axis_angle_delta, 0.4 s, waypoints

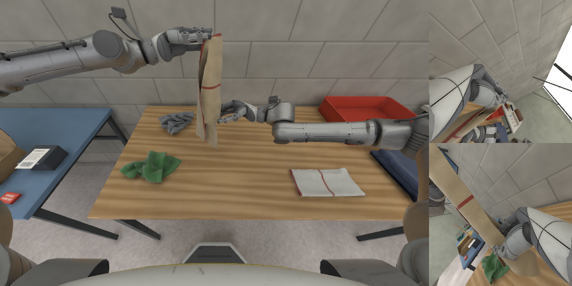R 574 -15 269, -35 90 -24, 93 36 0, 21, tips 16 32 134, 24 69 135, 6 70 135, -11 70 131. L 606 22 519, -26 -96 9, -96 26 1, 0, tips 18 -48 134, 27 -54 135, 7 -52 136, -11 -51 131. Base. Head 0 49. Camera 134 0 621, 66 0 -75, 0 -100 0

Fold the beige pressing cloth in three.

right gripper: 2.1; thumb: 0.0 0.0 0.0; index: 0.0 0.0 0.0; middle: 0.0 -0.1 0.0; ring: 0.0 0.0 0.0
left position: 0.1 0.1 0.0; rotation: 0.74 -0.67 0.05 0.4; gripper: 0.0; thumb: 0.1 -1.5 -0.6; index: -0.4 1.1 -0.4; middle: -0.1 0.6 -0.3; ring: 0.0 0.0 0.0
base: 0.0 0.1 0.0
